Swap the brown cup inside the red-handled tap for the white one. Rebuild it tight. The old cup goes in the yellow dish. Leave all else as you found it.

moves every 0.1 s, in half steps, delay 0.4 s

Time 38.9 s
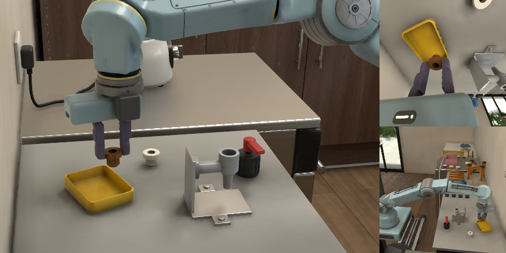C524 R472607465500600500591500541027e553554482

hold
R500500500
R498506499
R496518499
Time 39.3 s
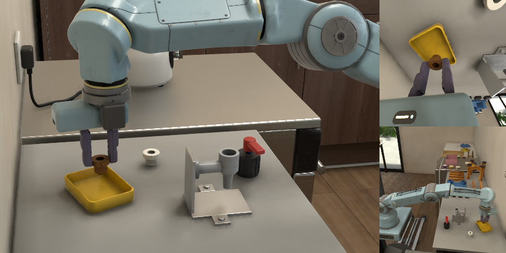C524 R469609465500600500593500537027e549563479

R495528496
R495534496
R497532497
R498522499
R500510500
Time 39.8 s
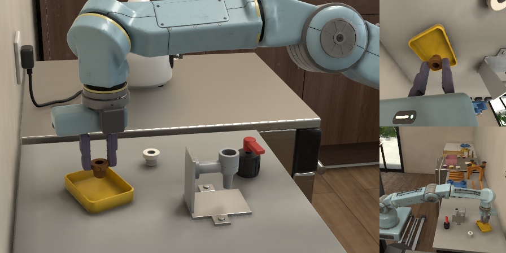C524 R468612465500600500593500537027e549563479

R500504500
hold
hold
R500500500500500500510
